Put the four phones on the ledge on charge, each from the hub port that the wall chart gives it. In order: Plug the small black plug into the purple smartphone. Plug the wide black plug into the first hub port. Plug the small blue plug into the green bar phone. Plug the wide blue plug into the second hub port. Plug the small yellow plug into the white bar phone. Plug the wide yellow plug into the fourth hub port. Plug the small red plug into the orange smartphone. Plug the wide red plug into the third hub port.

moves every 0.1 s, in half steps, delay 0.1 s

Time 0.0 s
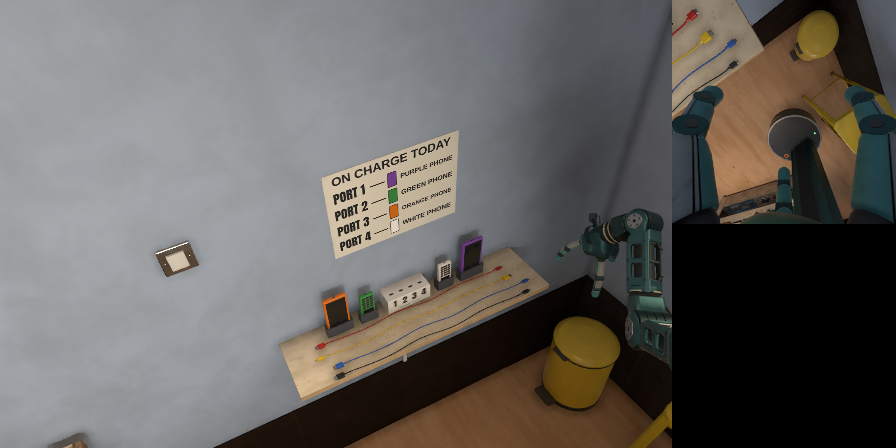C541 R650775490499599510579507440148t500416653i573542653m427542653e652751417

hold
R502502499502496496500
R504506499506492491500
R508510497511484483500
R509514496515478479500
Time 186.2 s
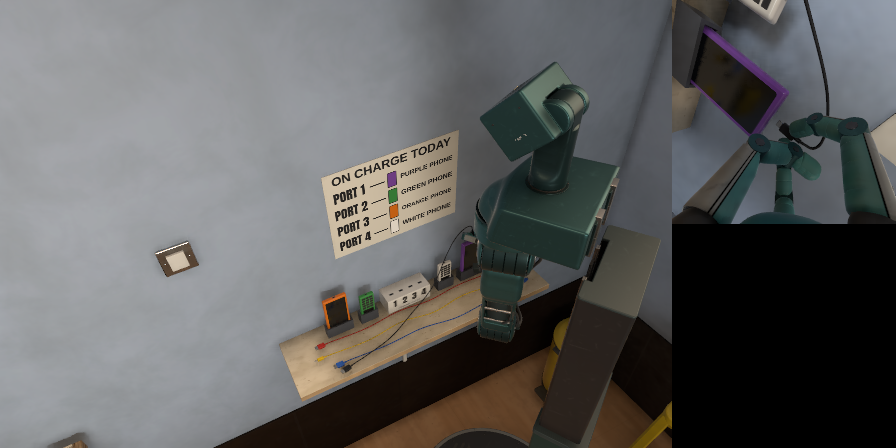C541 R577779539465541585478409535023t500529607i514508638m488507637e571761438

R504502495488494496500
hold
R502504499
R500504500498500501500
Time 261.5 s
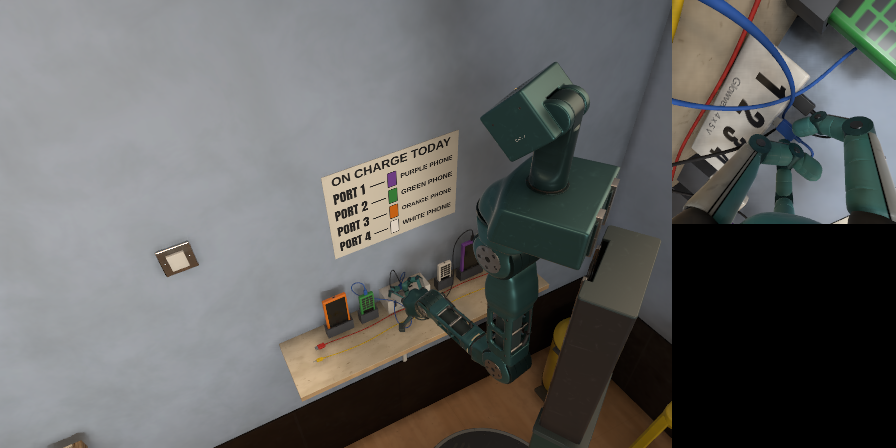C541 R516806512462529588477405521026t500530606i517510637m487508636e570762411

R500512500
R500514500
R500514500
R500514500
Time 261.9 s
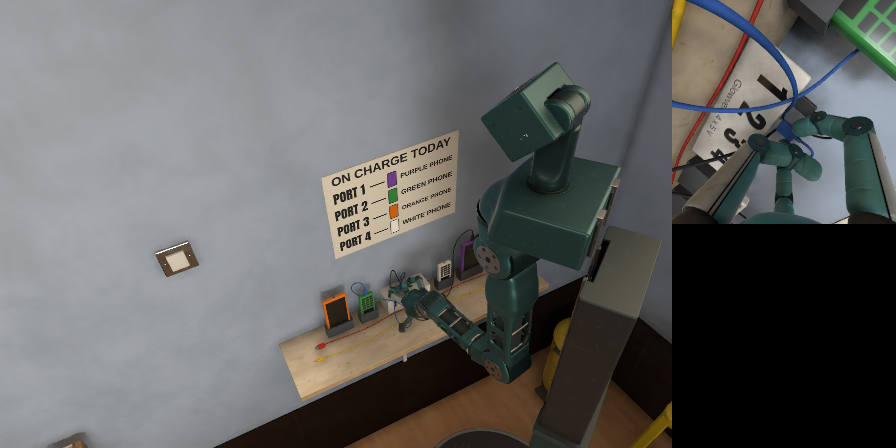C541 R516807512462529588477405521027t500530606i517510637m486508636e570762412

R500516500
R500518500
R500520500
R500520500
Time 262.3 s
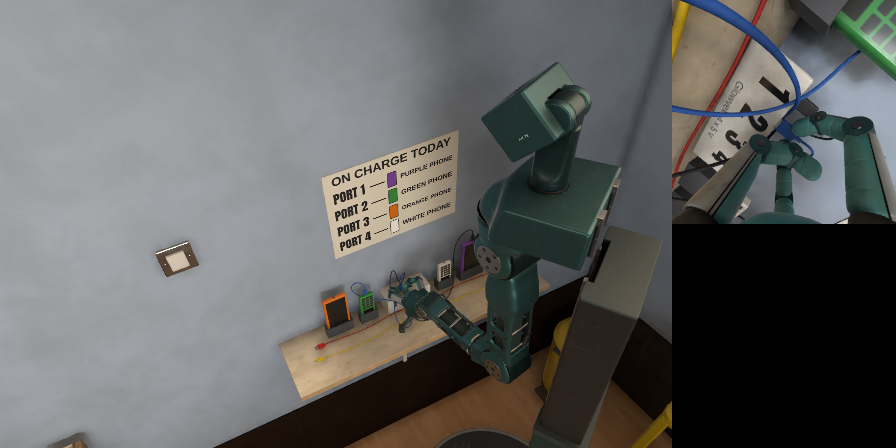C541 R516807512461528588477405521026t500530606i517510637m486508636e570762412

hold
hold
R500514500
hold
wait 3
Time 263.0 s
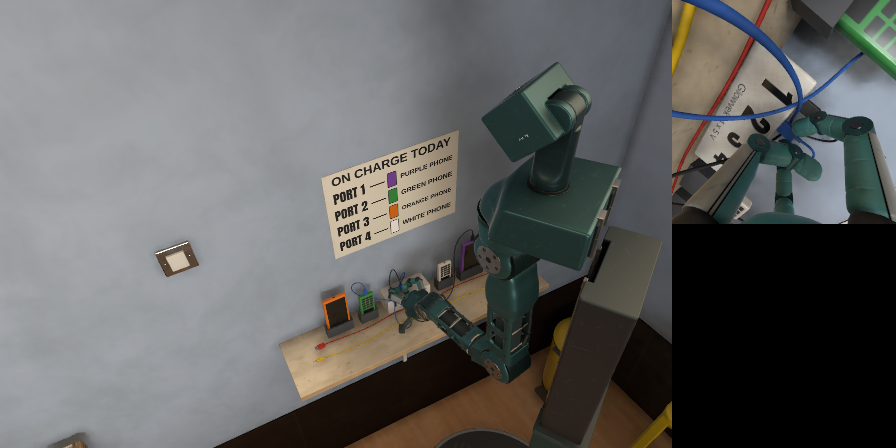C541 R516808513461528588477405521027t500530606i517510637m487508636e570762412

R500508500i486492491m513493491
R500502500i499500500m501500500
Rt500499500i501500500m499500500
Rt500498501i502501500m498501500
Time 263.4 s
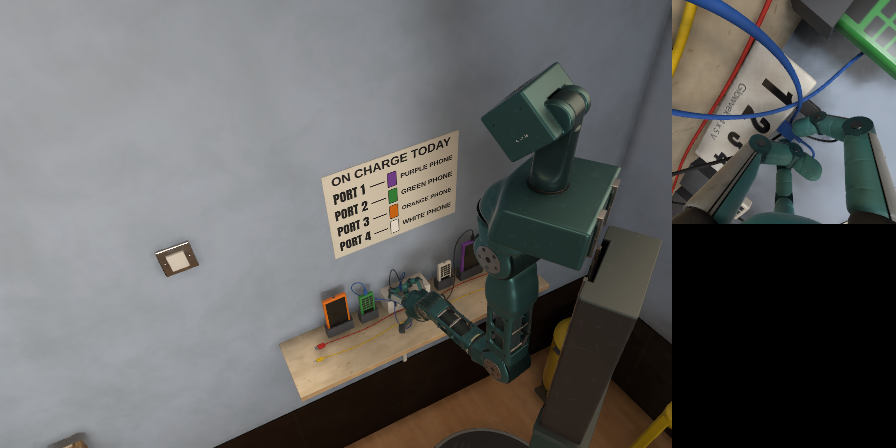C541 R516808513462529588477405521026t500530606i517510637m487508636e570762412

Rt500497502m498501500
Rt500495504i503502500m497502500
Rt500478517i508505500m493504500
Rt500463523i514508500m490506500
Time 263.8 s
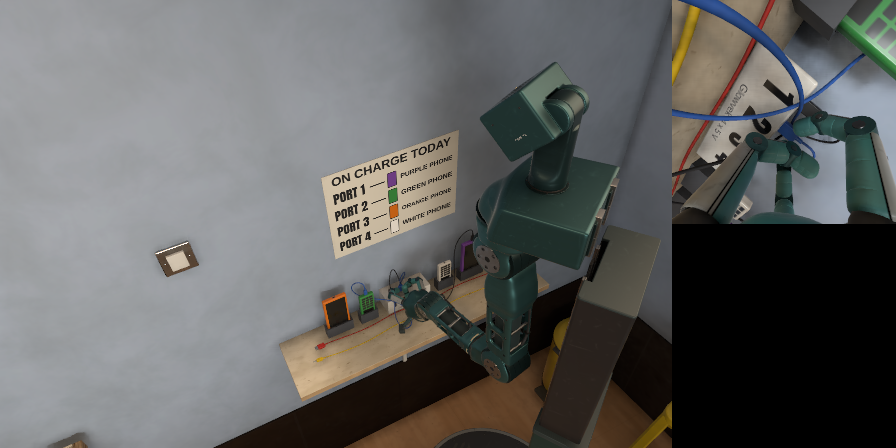C541 R516808512462530588477405522027t500526608i518510637m484509636e570762412

Rt500463520i514508500m493504500
Rt500468517i511506500m497502500
Rt500472515i501500500m501499500
R494506513t500476511i495497500m503498500
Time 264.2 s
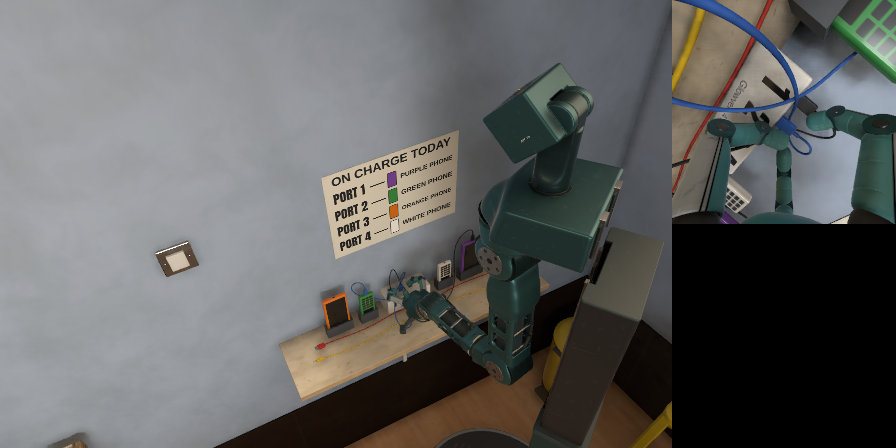C541 R517807511462530587476405522031t500493627i532519637m476514636e570762411

R502506499t500475513i492496500m503498500
R511502481500500500500t500477513i493496500
R506482480504500502500t500476513i494497500
R485434495514500510500t500496504i495497500
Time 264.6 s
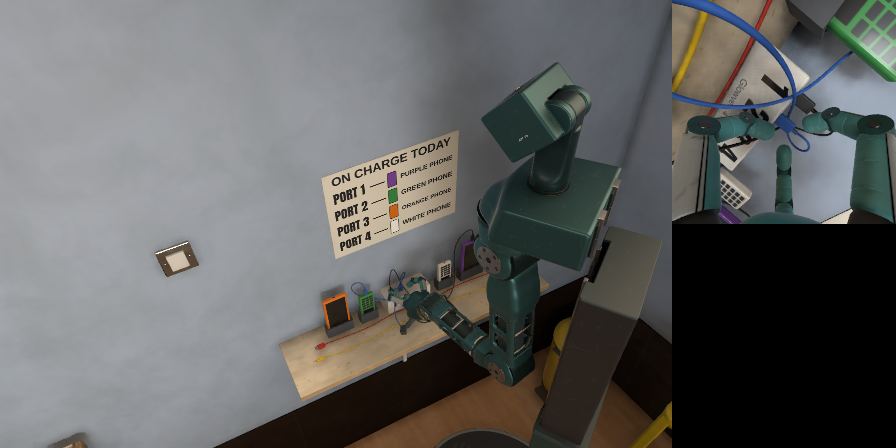C541 R518808508462531587476406523038t500472636i526515637m479512636e572762409

R471404502519500514500t500510498i496498500
R463392505522500519500t500515496
R456396498519500521500
R450402492513500527500t500504498
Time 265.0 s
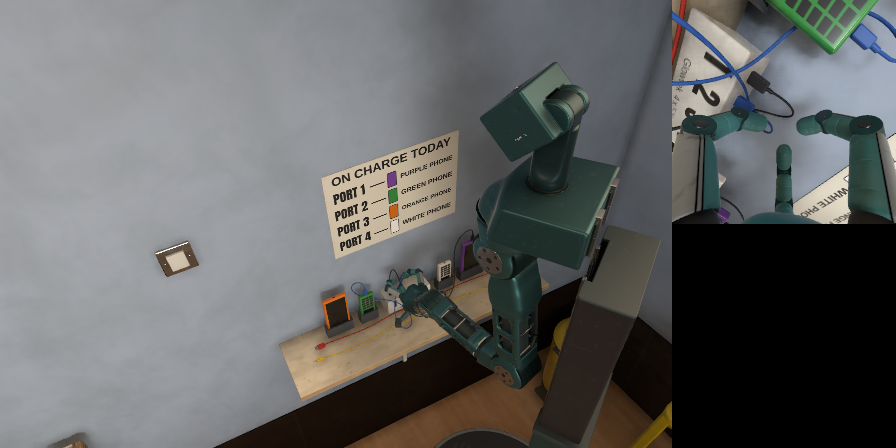C541 R513790508460517590485402512033t500473638i521512637m479512636e575761407

R440418484501504535500
R435442478486506540500
R435466470475506542500
R443482468470504541500
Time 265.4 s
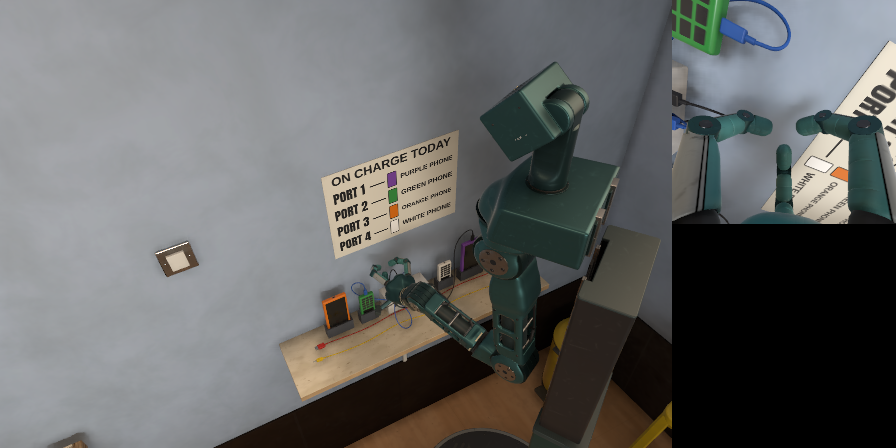C541 R501773505460507592509401512030t500477636i521512637m479512636e574762412

R448496464466504539500
R450504463464504536500
R452510462461504532500
R452512462458504530500
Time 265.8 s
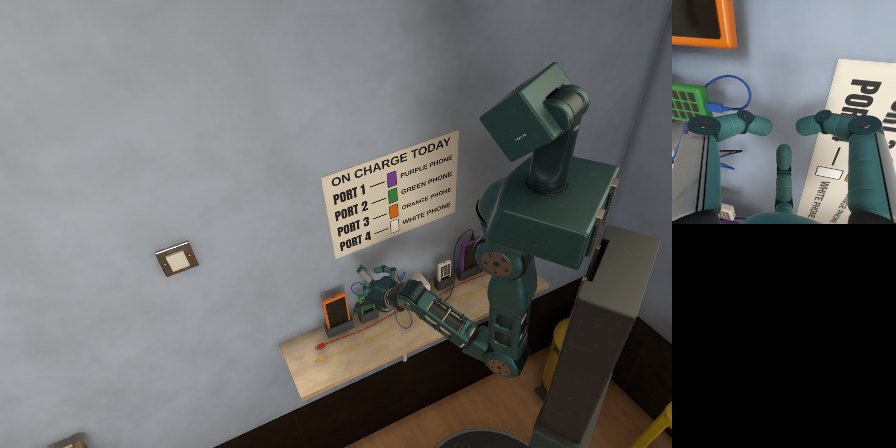C541 R489771498461518590537413533030t500477636i521512637m479512636e571763416

R452518460455506527500
R452520460454506525500
R454522458453506523500
R457522459454508521500
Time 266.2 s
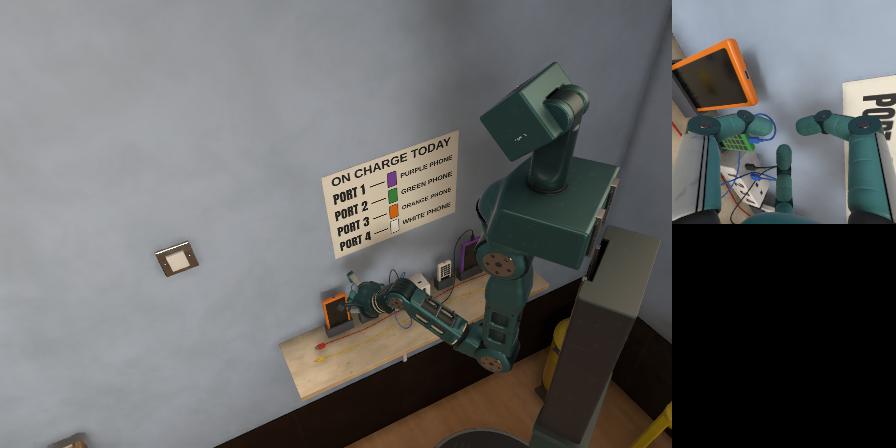C541 R480774490460535585553434553030t500477636i521512637m479512636e566763419

R456524457453508519500
R456524457450508516500
R457524456451508513500
R459526455450510511500
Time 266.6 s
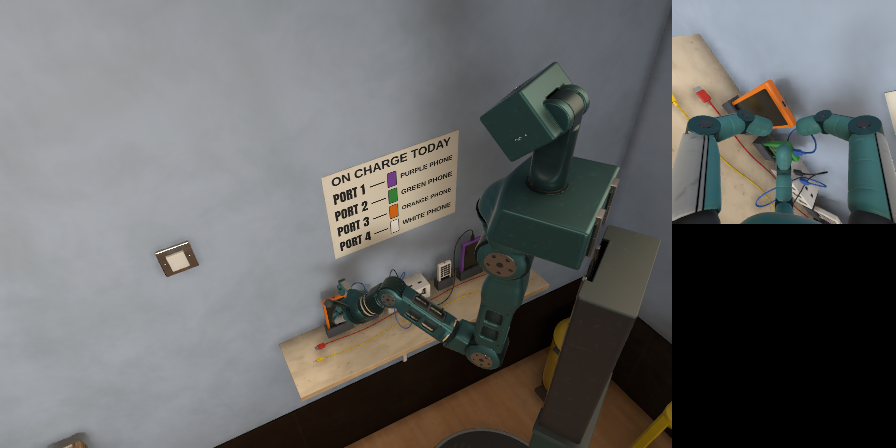C541 R470780480458559569566468568030t500477636i521512637m479512636e560763422

R461526454451510508500
R462524456448510505500
R463524455449510502500
R466524455451512501500
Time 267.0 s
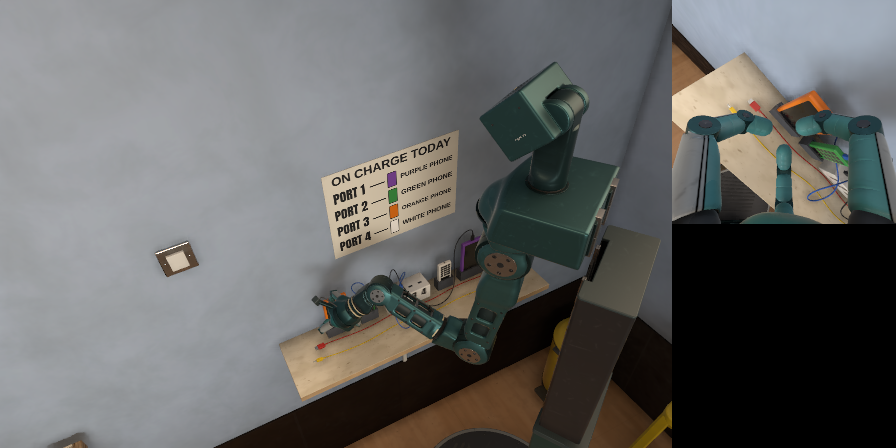C541 R461786469458578547572497569030t500477636i521512637m479512636e554762426

R468524454450512499500
R469524453448512498500
R472524454451512494500
R476526456451512491500
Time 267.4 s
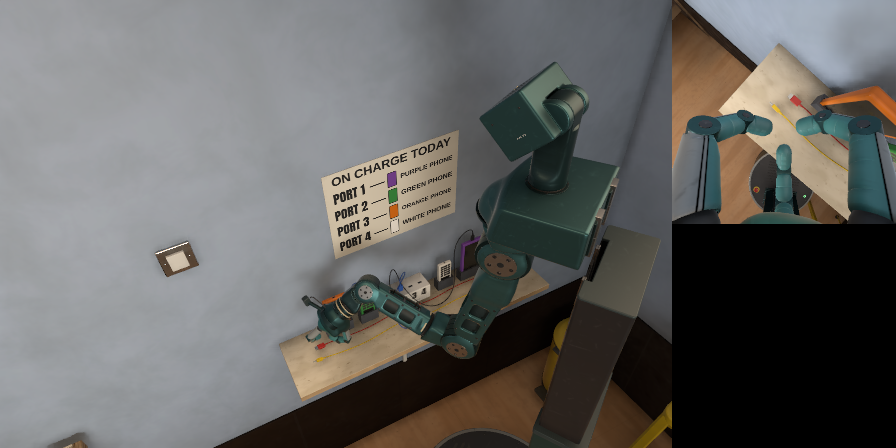C541 R454792459462591519578520559030t500477636i521512637m479512636e547761429

R479528461456512491500
R483530466461510492500
R487534473470508494500
R491536479475508495500
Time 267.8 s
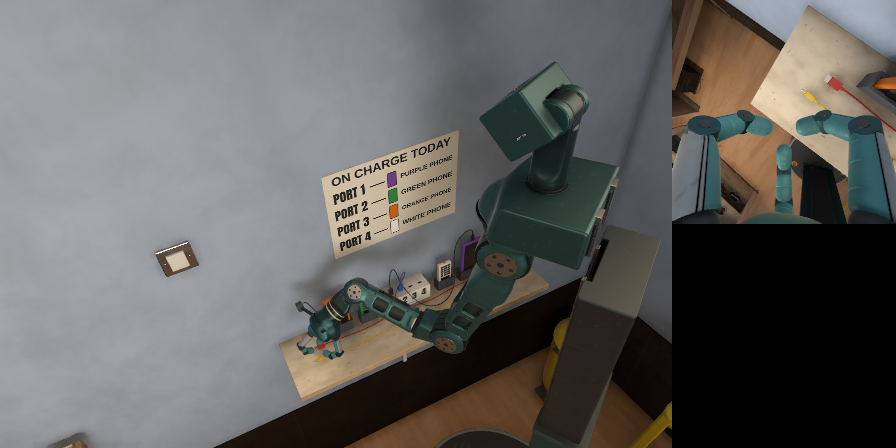C541 R450798449469595491585531543030t500477636i521512637m479512636e541759432

R497536488
R499532496
R500520500500500500500
hold
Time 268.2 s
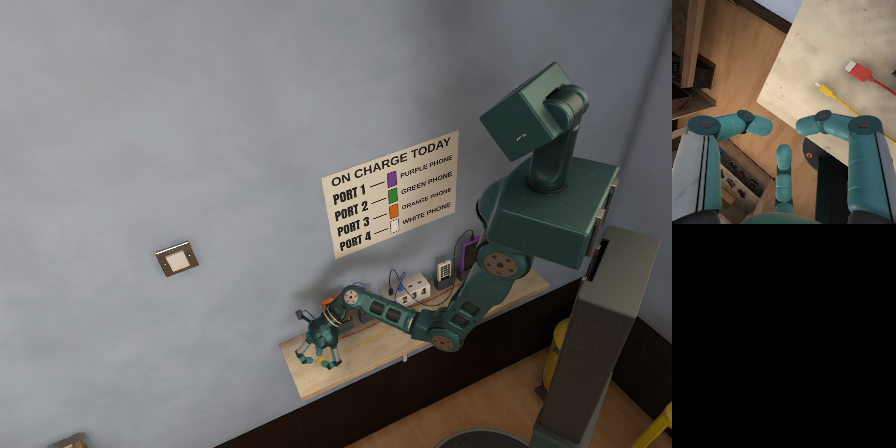C541 R449805446471594482587534536030t500477636i521512637m479512636e540758433

hold
R500500500
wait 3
R500504500t500495500i504502500m496502500
R500508500t500490502i509505503m491505503
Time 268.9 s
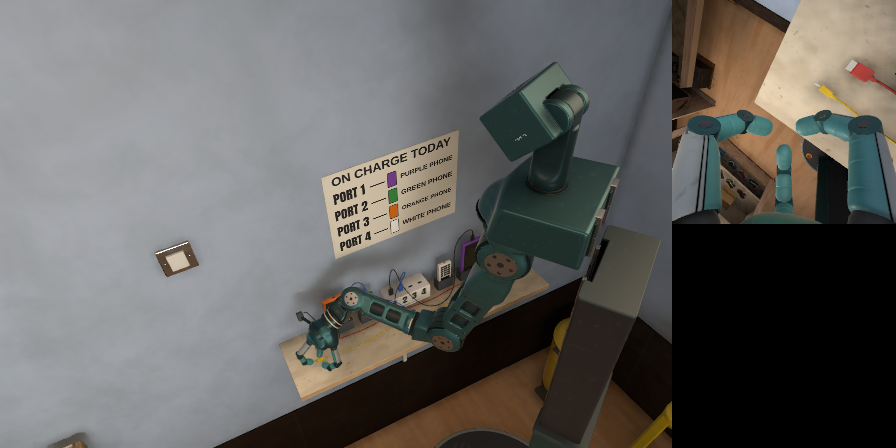C541 R449806446471594482587534536030t500477636i521512637m479512636e540758433

R500510500t500488507i513508510m487508510
R500512500t500486514i515509515m488507514
R500512500t500484512i515509511m487507510
R501510502t500481508i515509506m485509507
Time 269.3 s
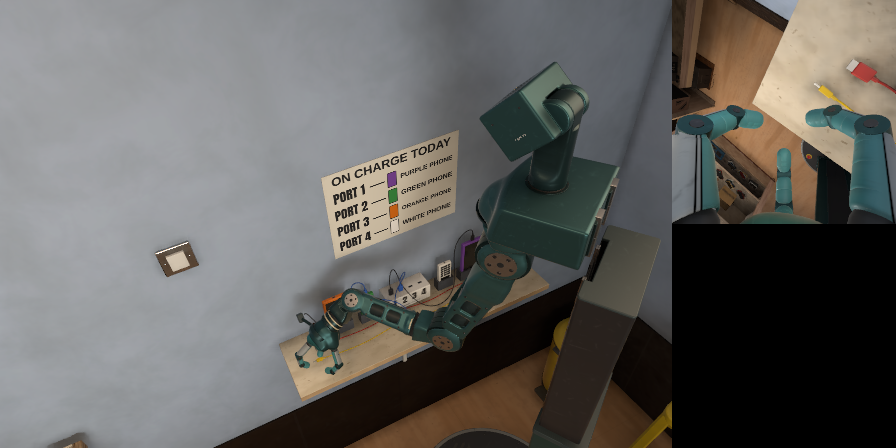C541 R449808446471594482587534536060t500463645i534520647m466519646e540758433

R501510502t500482503i515509502m483510503
R500510500t500482500i515509500m483510501
R500510500t500482500i515509500m484509500
R500512500t500481500i515509500m484509500
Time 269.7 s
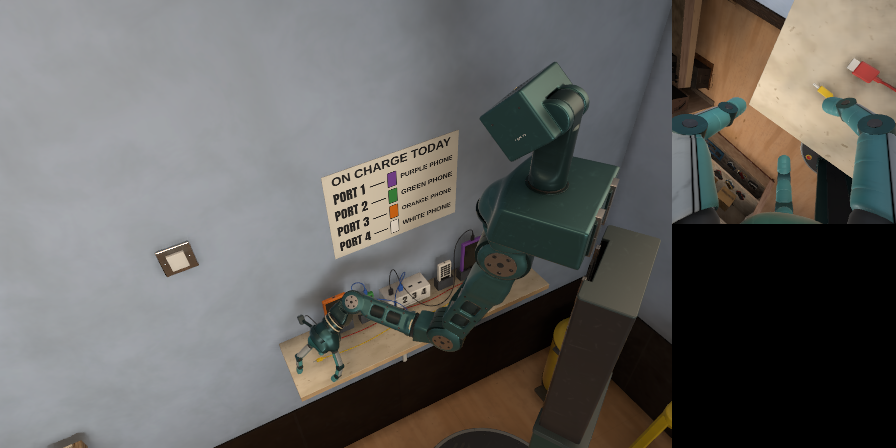C541 R449811446471594482587534536105t500439653i553531653m447530653e540758433

R500520500t500481500i515509500m485509500
R502528499t500489500
R505526490
R509520480
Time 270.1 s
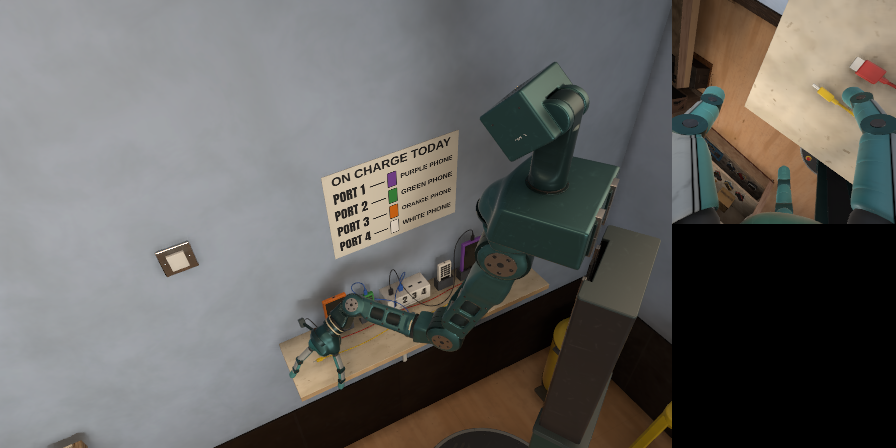C541 R449815446471594482587534536148t500416653i572542653m428542653e539758433

R514512470
R516502466
R515492469
R510482479
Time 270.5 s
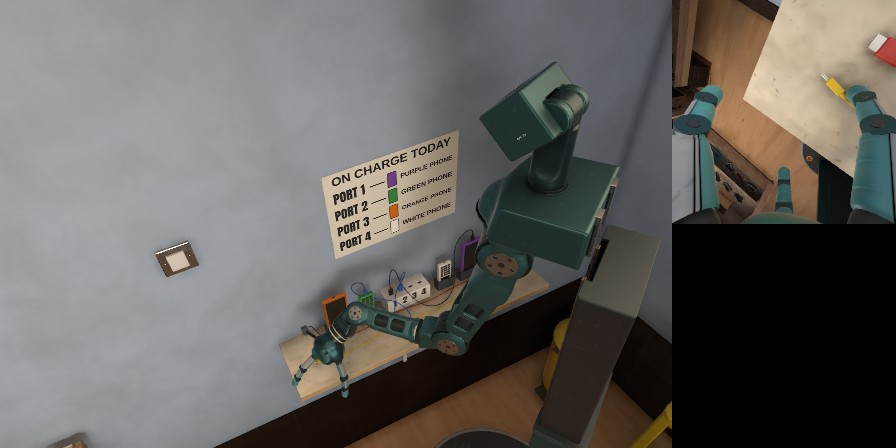C541 R451817441471594482587534536148t500416653i574543652m427542653e543760430

R503472491
R500470500
R498480504
R499492503
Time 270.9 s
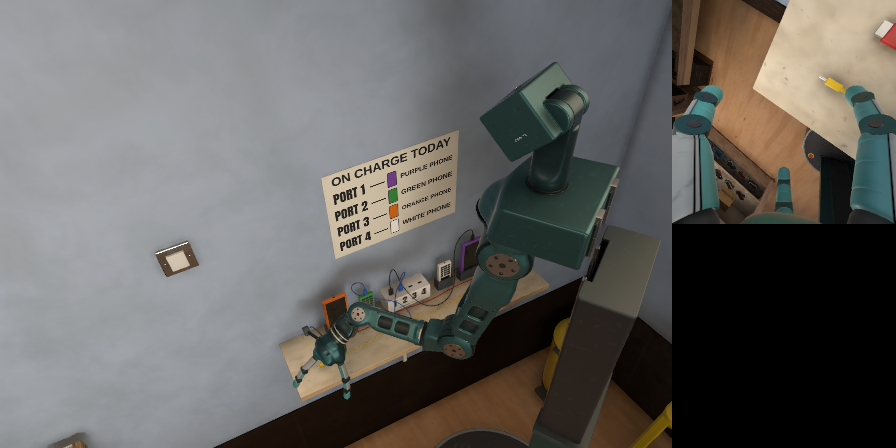C541 R453812438471594482587534536148t500416653i573542653m427542653e545760429

hold
R500500500
Rt500503500i497499500m502499500
R499502510501498502500t500508500i493496500m507496500
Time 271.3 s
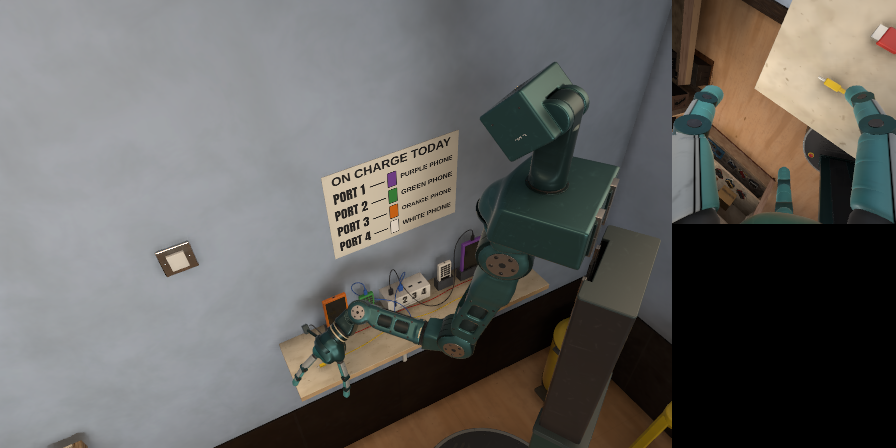C541 R452811438471594482587534536148t500416653i573542653m427542653e545760429

R500506522501498504500t500511500i490494500m510494500
R500508526t500510499i491495499m509495499
R501508528499500503500t500507499i491495499m509495499
R500508526501498504500t500505500i490494500m509495500
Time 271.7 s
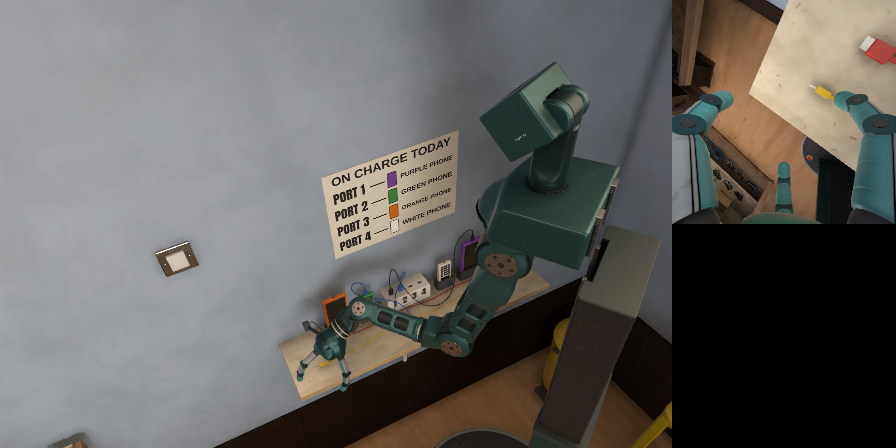C541 R452813442469593482586535537125t500429653i561535653m439535653e545760430

R500508526501498504500t500505500i489494500m510494500
R500508526501500504500t500507500i489494500m511494500
R500508526501500504500t500508500i490494500m510494500
R500508526501498504500t500508500i489494500m510494500
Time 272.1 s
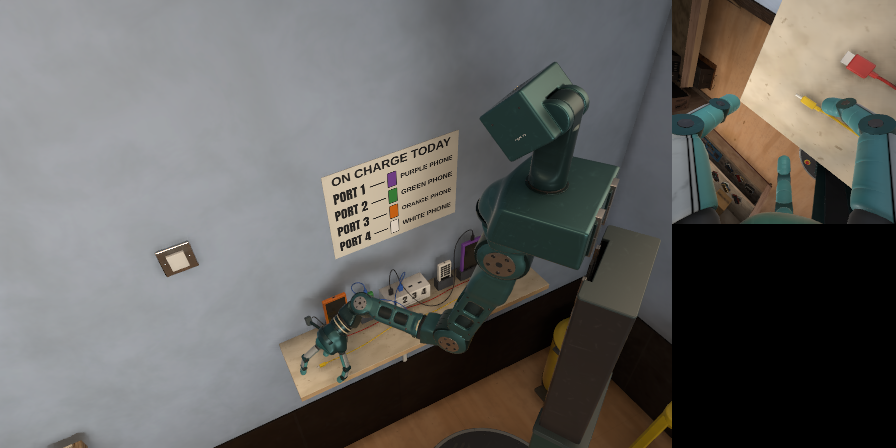C541 R452814448466592482584538538101t500436653i548528652m451528652e544760432

R500508526t500508500i489494497m510494498
R500508526502500503500t500509500i490494493m510494494
R500506526501500504500t500509500i490494488m510494490
R502506525501498504500t500509500i489494488m511494487
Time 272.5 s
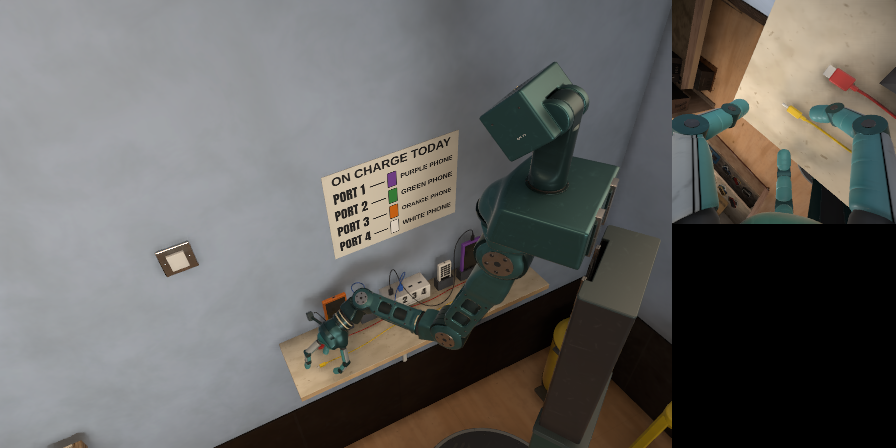C541 R452816454464592482583540539073t500447653i535520647m464521648e542759435

R500506522t500512494i490494492m510494490
R499506513501500502500t500512490i491495496m509495495
R501502504t500511486i493496498m508495498
Rt500511489i495497499m505497499
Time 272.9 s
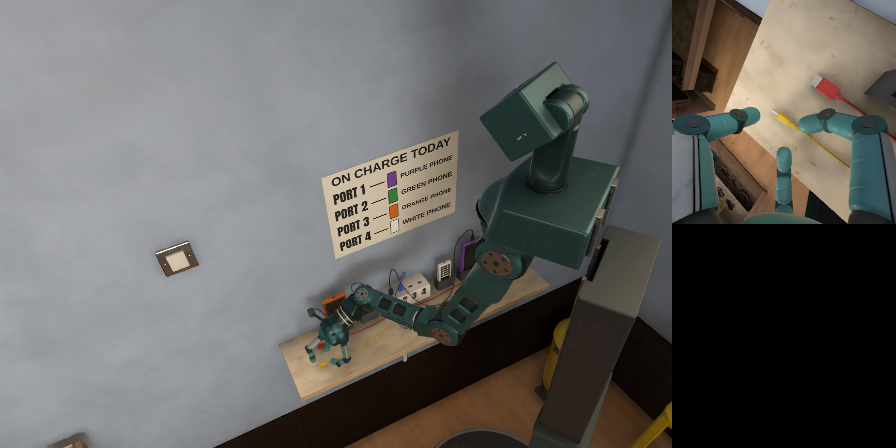C541 R452817457462591482582542539044t500462645i523513637m476514637e541758437

Rt500510494i496497500m505497500
Rt500508498i497498500m503498500
Rt500506500
Rt500504500
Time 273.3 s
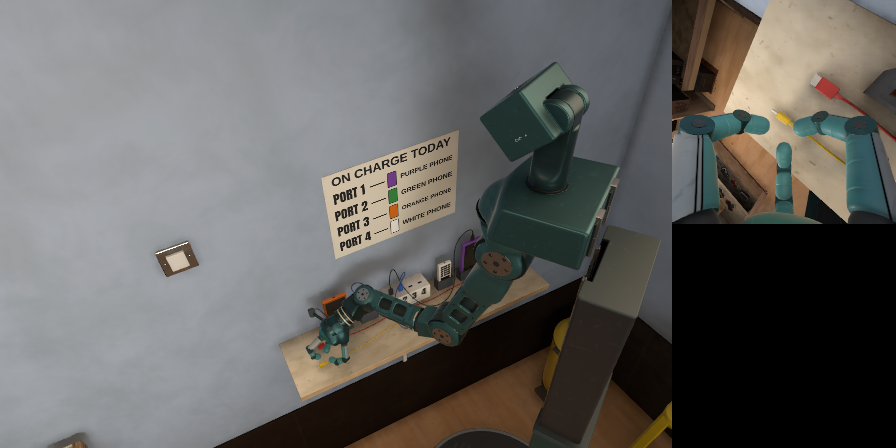C541 R452817457462591482582542539029t500473637i518510637m482511637e541758437

Rt500502500
Rt500504498i495497497m505497497
Rt500502500i500500499m501500500
R497502499t500502499i497499498m503498498
R492512495t500501501i502501501m498501501
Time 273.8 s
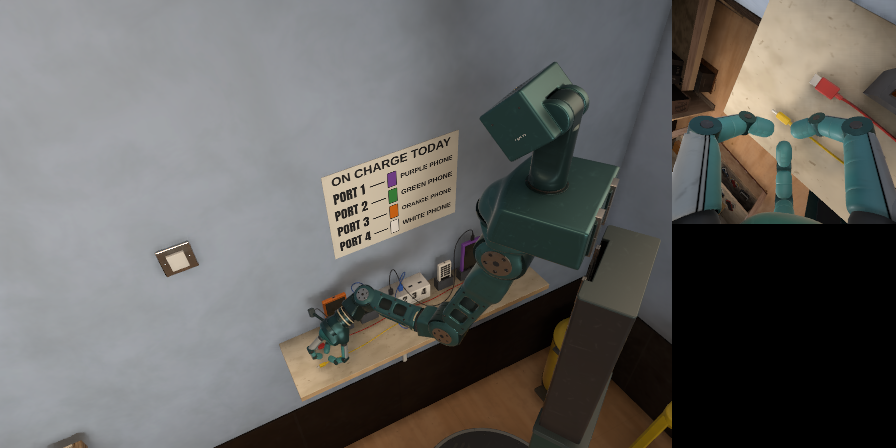C541 R452817457462591482582542539020t500479636i515509635m485509635e541758437

R487524492500498500500
R486528490
R487526492i501501501
R491520497
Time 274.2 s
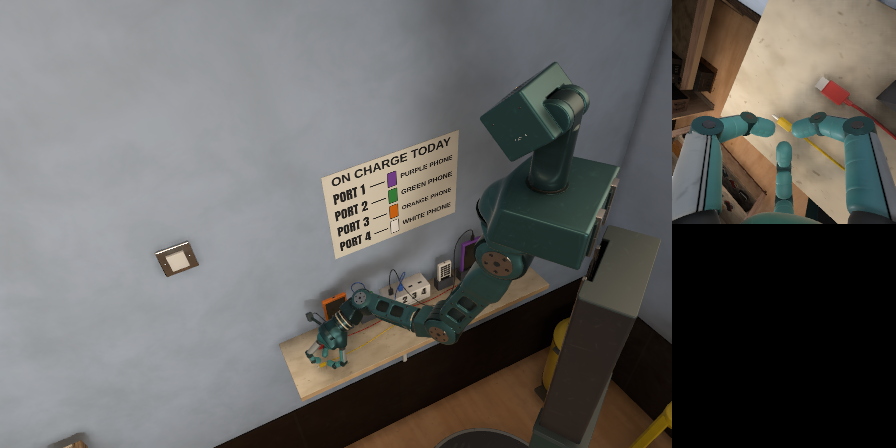C541 R450821456462591482581542540022t500480637i516509636m483510636e539757438

R495514496
R498508497
hold
hold
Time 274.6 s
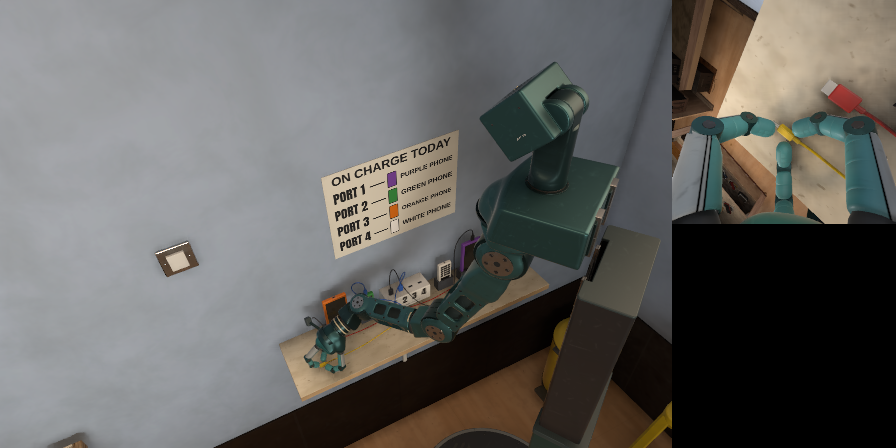C541 R449824455462591482581542540022t500480637i517510636m483510636e537756438

R500502500t500503500i498499501m502499501
Rt500505500i496498500m504498500
R500504500t500505500i496498500
Rt500505500i496497500m504498500
Rt500504500i496498501m504498501
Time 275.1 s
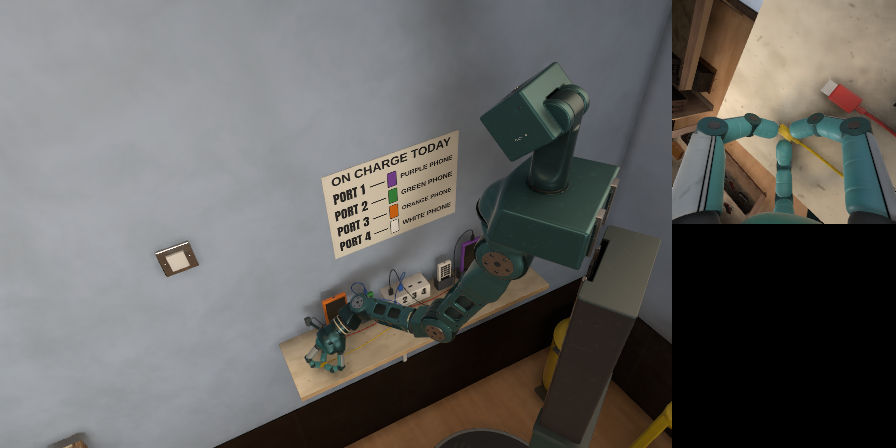C541 R449824455462591482581542540014t500485637i514508636m486508636e537756438

Rt500504500i496498501m504498501
Rt500502498i497498498m503498498
Rt500508493i489494490m511494490
Rt500513488i482490483m518490483
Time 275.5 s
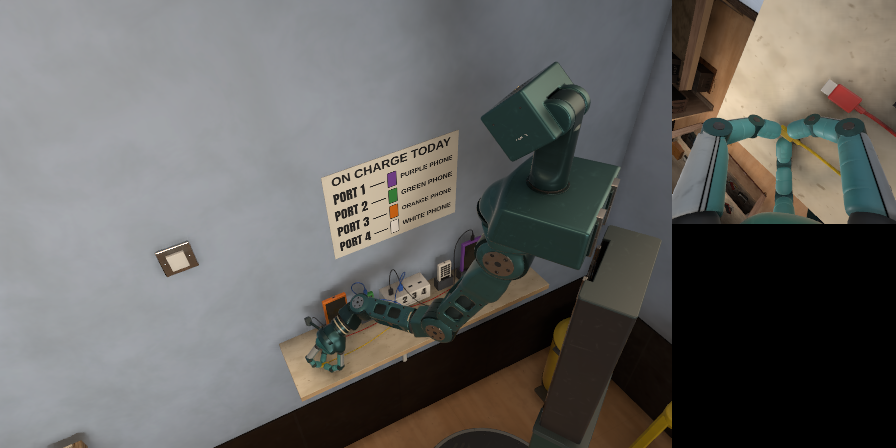C541 R449824455462591482581542540010t500487638i512507638m488507637e537756439

Rt500515488i480488481m520489482
R500502500
Rt500513490
Rm520489481
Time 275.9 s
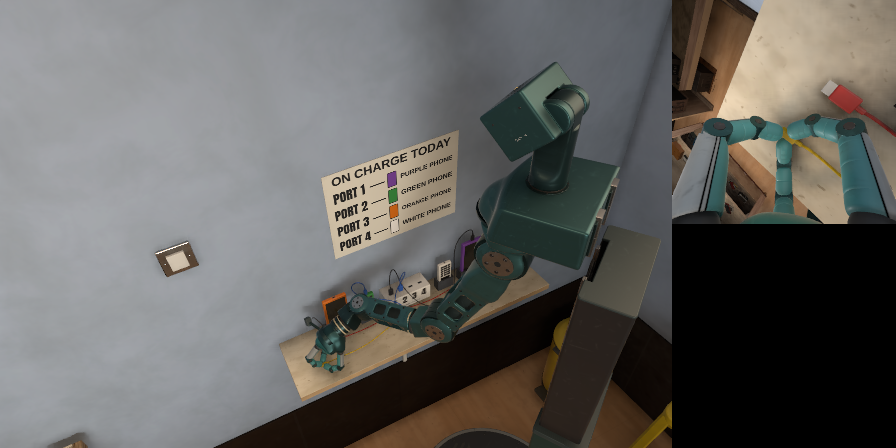C541 R449824455462591482581542540008t500490635i512507636m488507636e537756439

hold
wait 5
Rt500517490i487492490m513492490
Rt500517489i487492489
hold
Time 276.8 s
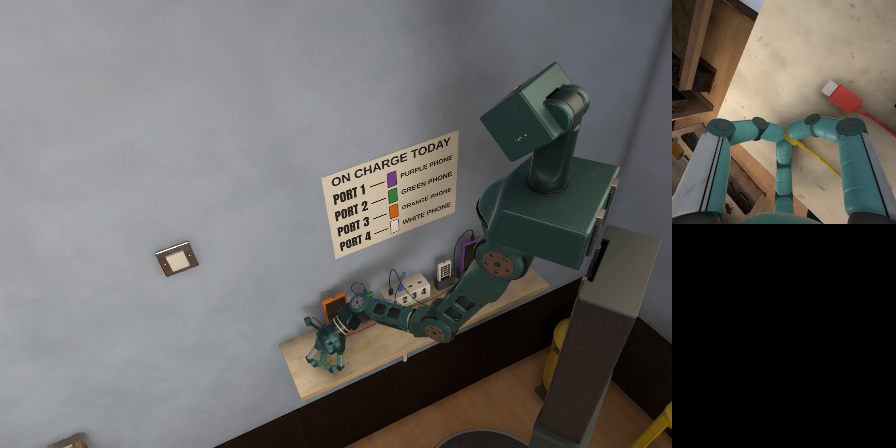C541 R449824455462591482581542540005t500494635i512507636m488507636e537756439

Rt500511492i486492489m514493489
Ri486493489m514493489
Ri486493489m514493489
hold
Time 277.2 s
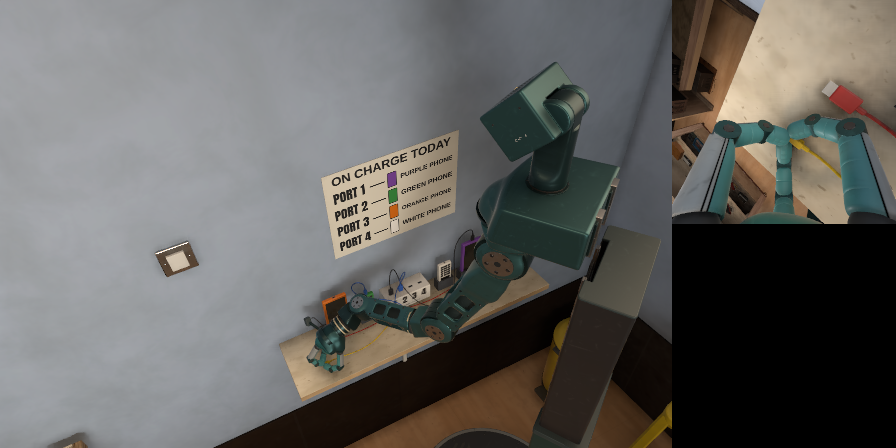C541 R449824455462591482581542540003t500498633i512507636m488507636e537756439

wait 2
Rt500505496i493496495m507496495
R503502501t500499500i499500500m501500500
Ri501500500m499500500
R500502500t500498500i502501500m498501500
Rt500498500i502501500m497501500
Rt500497500i503502500m497502500
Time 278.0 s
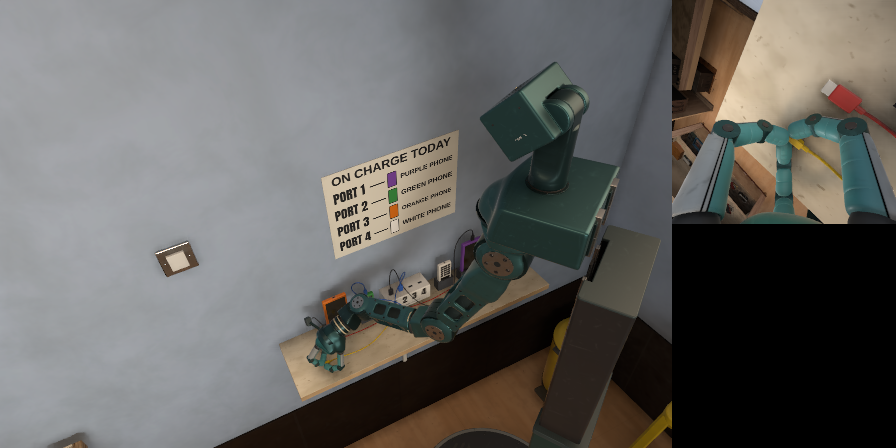C541 R449824455462591482582542540005t500497633i513507636m487508636e537756438

R500500500t500486501i508505500m492505500
Rt500486502i510506500m491505500
Rt500489502i509505500m491505500
Ri507504501m493504501
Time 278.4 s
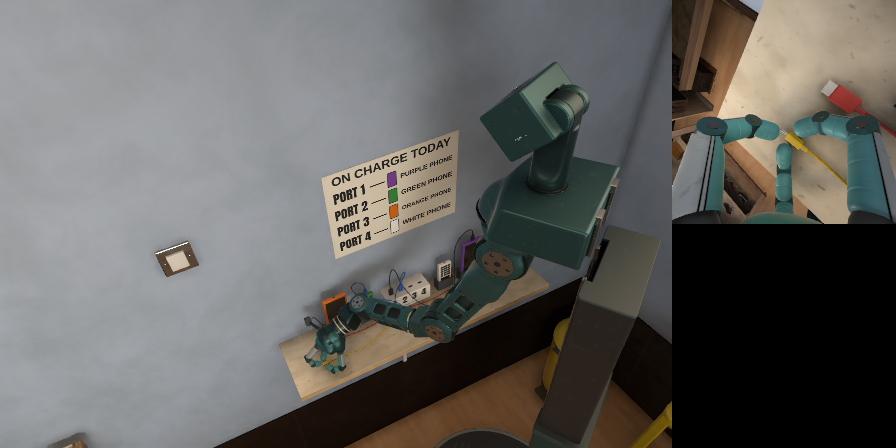C541 R449824455462591482581542540025t500483635i520511635m480511635e537756439

Rt500498501
Rm497502502
R504500502i501501501
R509492503498500501500
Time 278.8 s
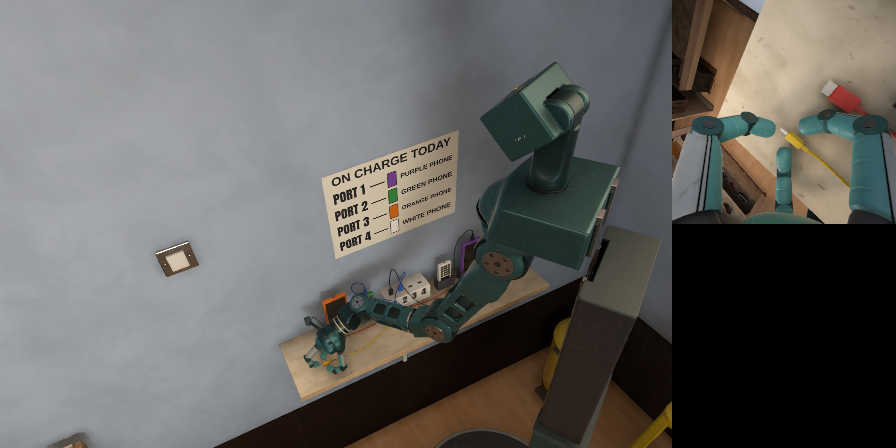C541 R449824455462591482581542540033t500480636i524514636m477514635e537756439

R516486506498500504500i500500501m499500502
R519484511497500507500i497498500m503498500
R519486511497500507500i495497500m505497500
R515490509i494496500m506497499
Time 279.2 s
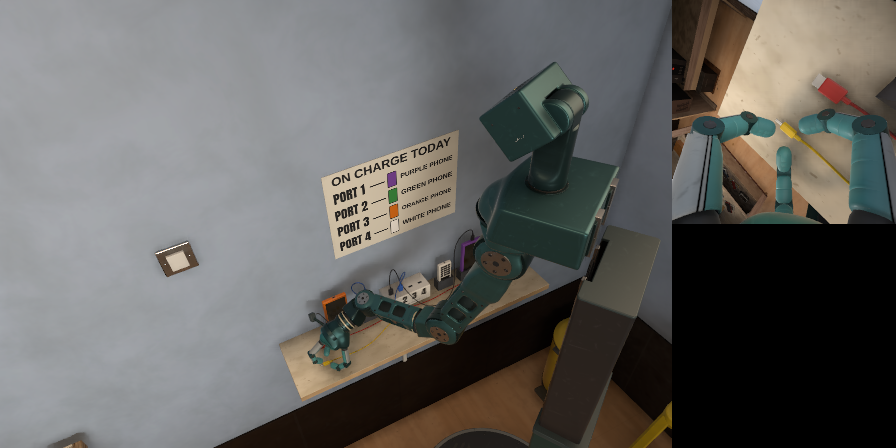C541 R452821457460589480580545539032t500480636i523513637m477513637e540758438

R510496505498500501500m505497499
R502498503
Rm502499500
hold
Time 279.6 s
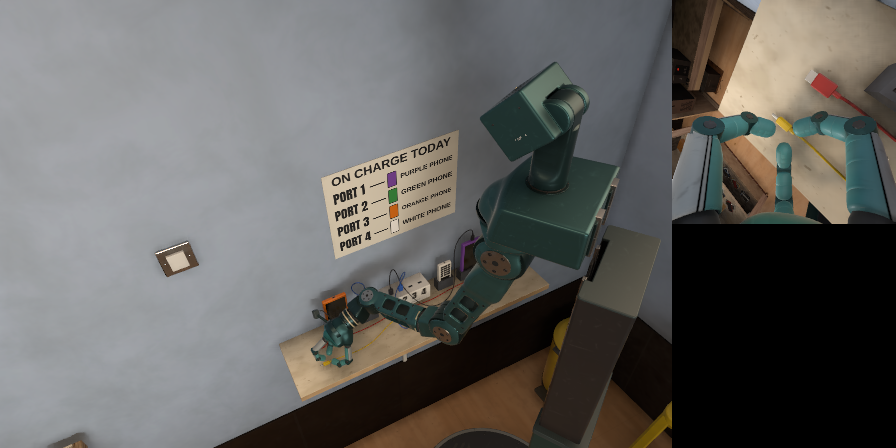C541 R454820458459589479580546539024t500480636i518510637m482510636e542758438

hold
hold
R495508496499502503500
R490516492499504503500
R488518493499504503500
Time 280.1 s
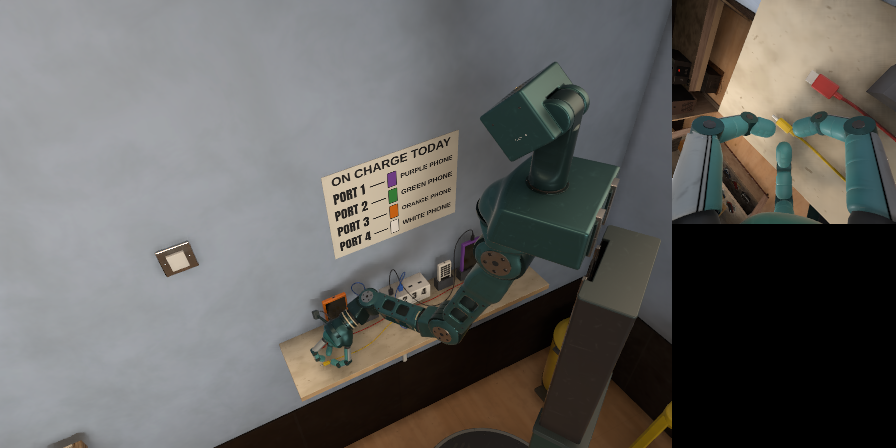C541 R453821457458588480580547538023t500480636i517510637m483510636e542758438

R492512495499504503500
R496506498
hold
R500500500
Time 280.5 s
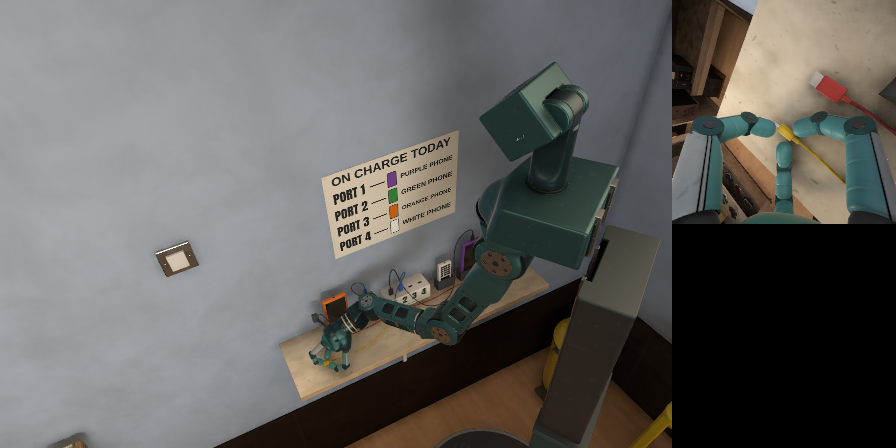C541 R452824456456588480580548536023t500480636i517510637m483510636e541758438

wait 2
Rt500504500i496497500m504498500
hold
Rt500504500i495497500m504497500
Rt500504500i495497500m504497500
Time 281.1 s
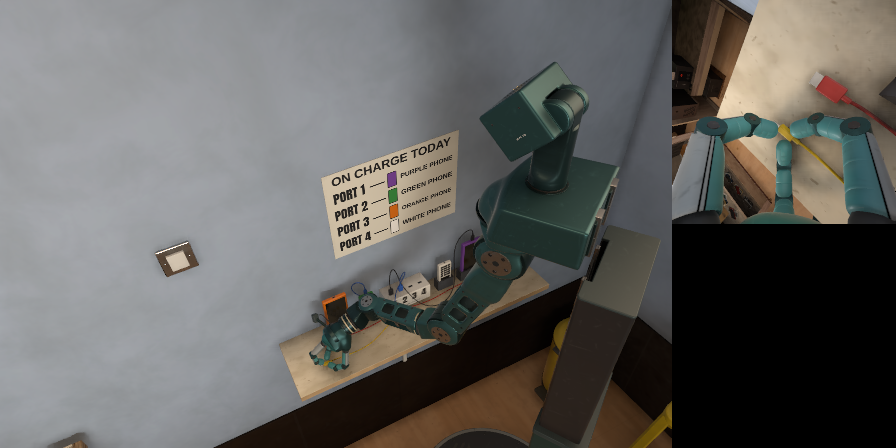C541 R452824456456588480580548536016t500484636i514508637m486508636e541758438

Rt500504500i495497500m504497500
Rt500504500i495497500m504497500
Rt500504500i499500499m500500499
Rt500504500
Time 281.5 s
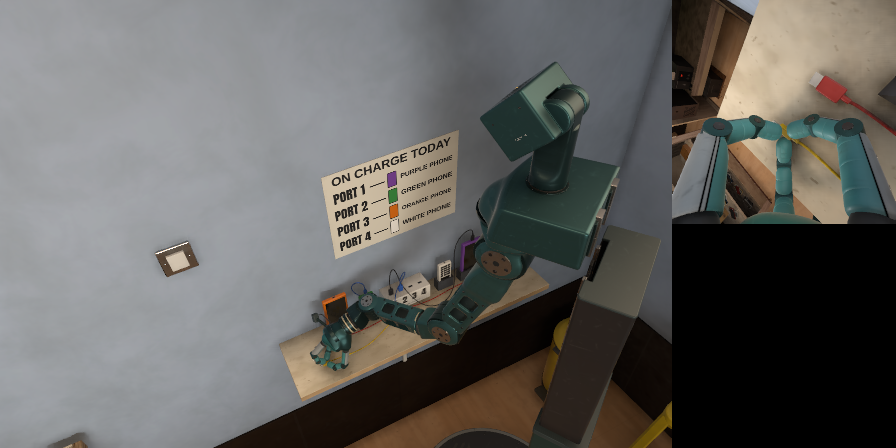C541 R452823456456588480580548536009t500488636i511506638m488507638e541758438

Rt500504500
Rt500504500
Rt500501499i497498498m503498498
Rt500505495i489494492m511494492
Rt500510491i482490485m517490486
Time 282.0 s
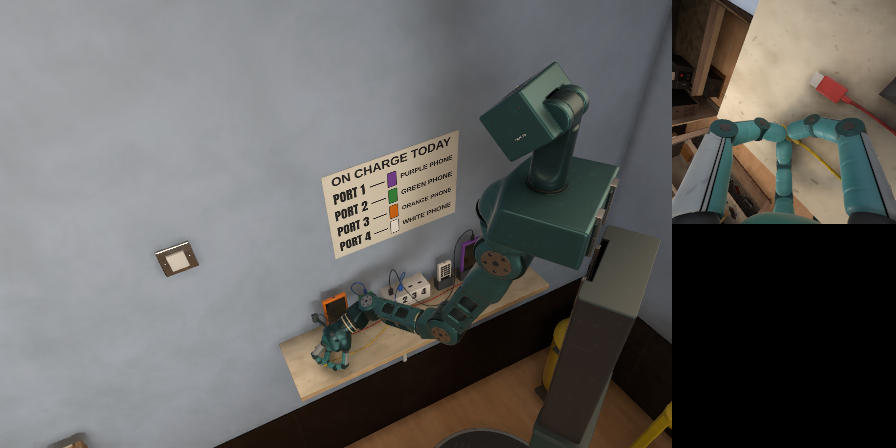C541 R452824456456588480580548536006t500494636i511506637m487507637e541758438

Rt500511490i479488481m521488482
Rt500508494
hold
hold
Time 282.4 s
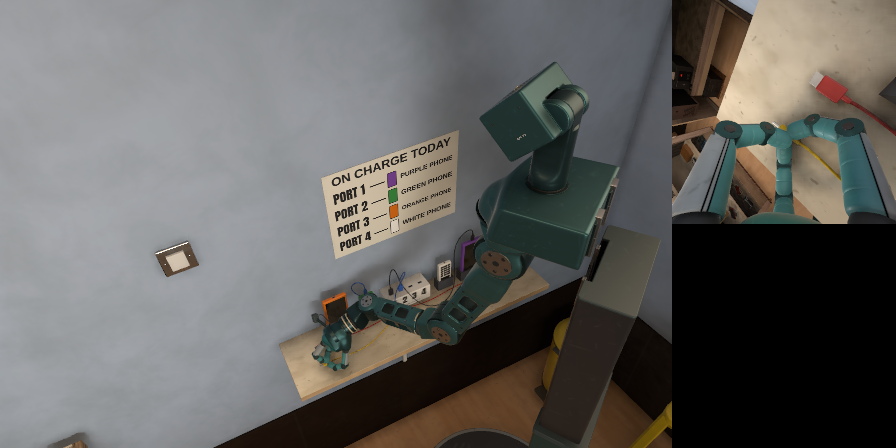C541 R452824456456588480580548536002t500501630i511507637m488507637e541758438

hold
Rt500504496
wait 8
Rt500514491i486492490m513492490
hold
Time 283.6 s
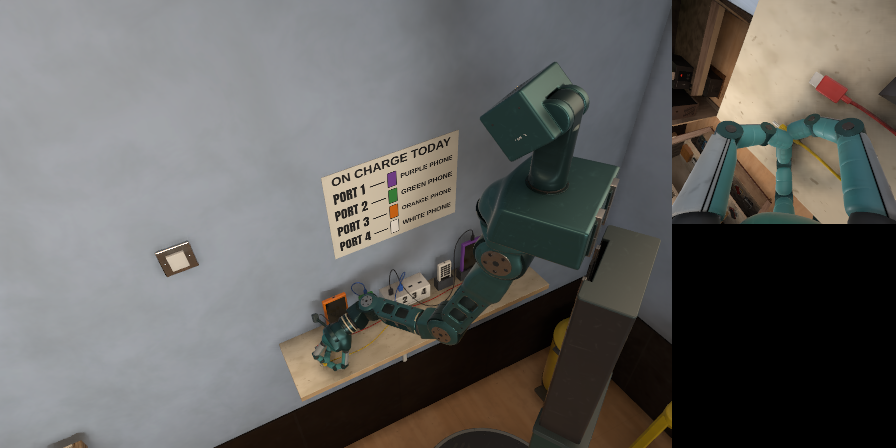C541 R452824456456588480580548536002t500502630i511507637m488507637e541758438

Rt500514490i486492489
Rt500513489
Rt500512488
Rt500511489i489494492m511494492
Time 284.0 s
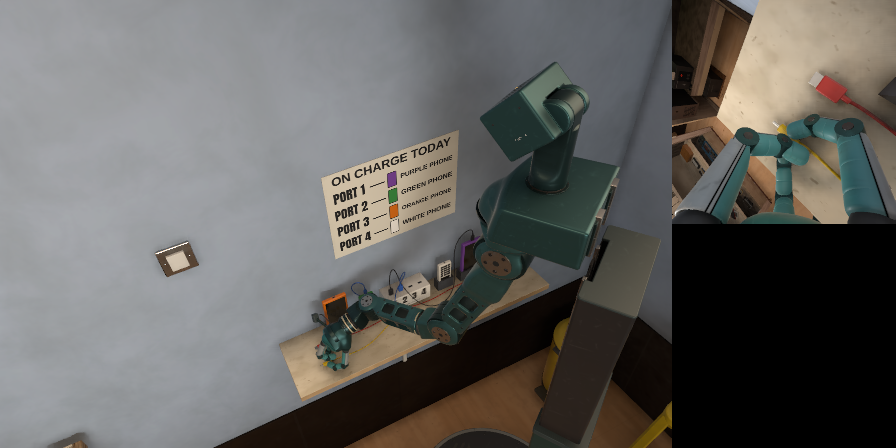C541 R452823456456588480580548536016t500521616i511506637m488507637e541758438

hold
hold
hold
R502486499
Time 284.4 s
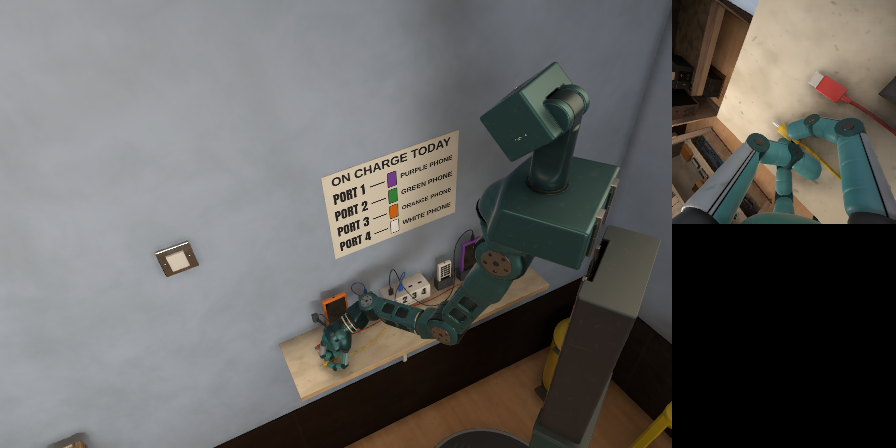C541 R452823456456588480580548536021t500530607i511506637m488507637e541758438

R504470499
R509448499
R514432500
R525416510509496503500
